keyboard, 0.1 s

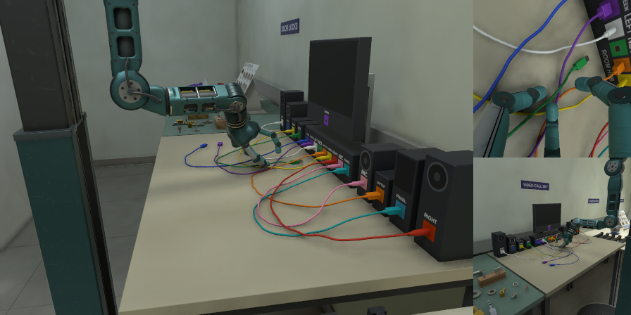R 82 333 1019, 60 79 15, 60 -31 -74, 37, tips 0 -18 153, 38 22 153, -15 9 153. Base. Camera 1210, -1 30 95, 100 3 0

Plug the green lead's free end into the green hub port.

> d1 r3 j1 x1
